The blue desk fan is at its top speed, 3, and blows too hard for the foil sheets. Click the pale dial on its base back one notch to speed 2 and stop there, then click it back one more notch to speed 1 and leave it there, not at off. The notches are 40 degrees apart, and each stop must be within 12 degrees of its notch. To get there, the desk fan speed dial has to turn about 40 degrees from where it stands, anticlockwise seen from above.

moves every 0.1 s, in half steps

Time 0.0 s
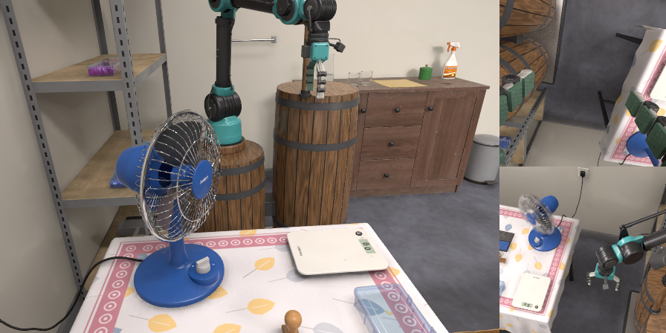C523 R554559535500600500509500400116

R501498502
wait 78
R489508481499500505460
R476518460498500513460
R466528439497500518460
R461532428497498523500
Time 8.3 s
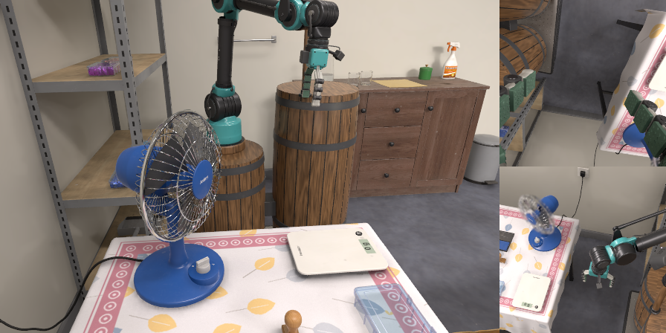C523 R548564526491600499509500400110

R458536418498498524460
R456538414497500525460
R457538412495500526460
R457536412496498528500
R457538412496498528500
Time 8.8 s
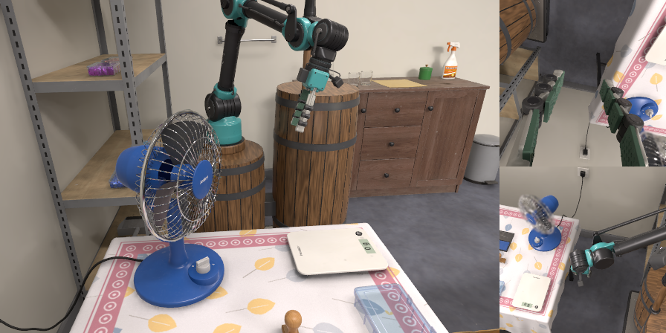C523 R537574504470595497511500401052

R457538412495500526500
R457538412495500526500
R458536411495498526500
R457536412495498526500
R457536412496498528500
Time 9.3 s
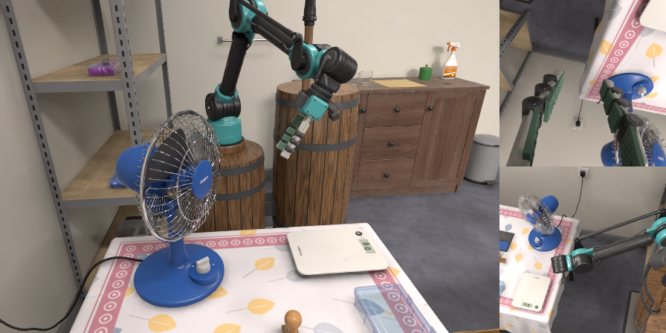C523 R524586478446584494511500401052

R457538412498498527500
R457538412497498525500
R455538413495498526500
R453536414495498526500
R453538414495498526500
